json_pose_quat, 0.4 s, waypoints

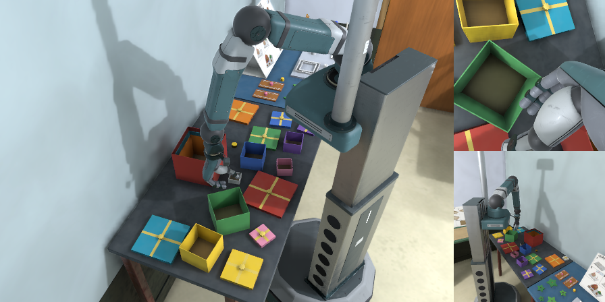R 198 389 157, -31 -52 -80, 41 69 -60, 46, tips 15 3 125, 21 63 125, 4 63 125. Base. Camera -520 913 1213, 56 -42 -71, -63 -78 -4
{"arm": {"position": [0.198, 0.389, 0.157], "rotation": [0.084, -0.252, -0.914, 0.305], "gripper": 0.046, "thumb": [0.015, 0.003, 0.125], "index": [0.021, 0.063, 0.125], "middle": [0.004, 0.063, 0.125]}, "base": [0.000, 0.000, 0.000]}

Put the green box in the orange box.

{"arm": {"position": [0.180, 0.390, 0.147], "rotation": [0.075, -0.224, -0.922, 0.308], "gripper": 0.035, "thumb": [0.015, 0.014, 0.125], "index": [0.021, 0.063, 0.126]}, "base": [0.000, 0.000, -0.001]}
